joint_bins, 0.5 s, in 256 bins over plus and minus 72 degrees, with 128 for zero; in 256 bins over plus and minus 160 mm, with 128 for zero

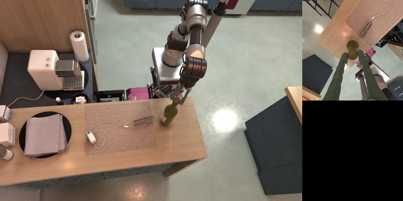R joints -74 18 1 77 -1 85 21, 180 482 1351, 0 1 -100, 81 -59 -1, 33. Torso joints 313. Camera 504 901 2219, -20 -43 -88, -98 15 14

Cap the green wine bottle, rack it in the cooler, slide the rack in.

128 128 129 128 127 129 166 1 128
